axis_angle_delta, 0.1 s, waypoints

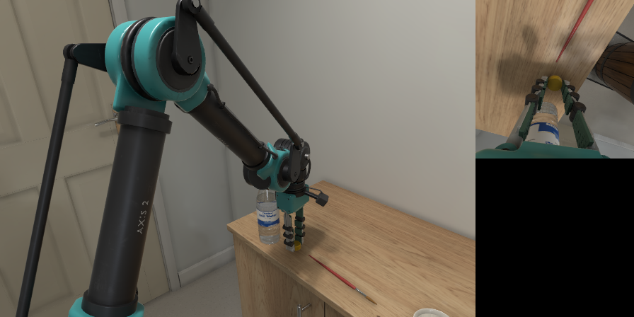R 763 150 35, 0 0 -100, -98 -20 0, 30. Camera 204 -465 623, 51 78 -37, 81 -58 -9

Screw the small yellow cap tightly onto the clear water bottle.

position: 0.0 0.0 1.9; rotation: -0.02 0.01 1.00 3.2; gripper: 0.1
